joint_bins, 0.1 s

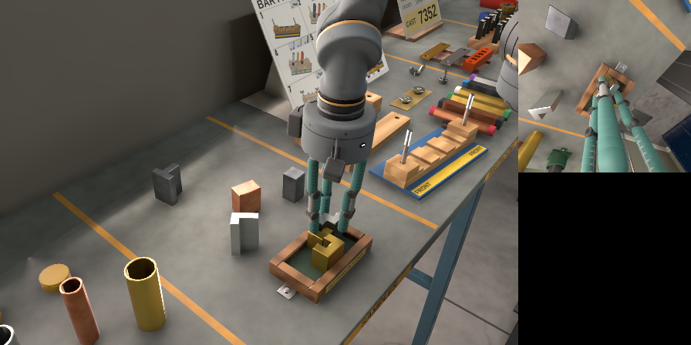R joints 16 -44 30 137 -5 15 55, 443 78 60, 0 0 -100, -50 -87 0, 38. Torso joints 818. Base. Camera 275 632 567, 38 -71 -59, -88 -47 0

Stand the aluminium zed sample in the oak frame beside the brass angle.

128 128 128 128 128 128 128 98 128 128 128 128
